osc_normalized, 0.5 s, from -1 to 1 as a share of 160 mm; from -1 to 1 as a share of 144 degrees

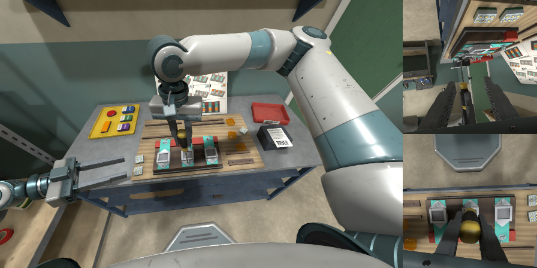R 416 21 213, -1 -2 -100, 19 98 -3, 29. L 373 239 155, 33 -91 -26, 94 34 0, 54. Base. Camera 130 -6 574, 65 -7 -75, -11 -99 0

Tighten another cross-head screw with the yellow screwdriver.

[0.013, -0.010, -0.001, 0.001, 0.000, -0.428, 0.68, 0.000, 0.000, 0.000, 0.000, 0.000, 0.000, 0.15, 0.000, 0.000, 0.000]
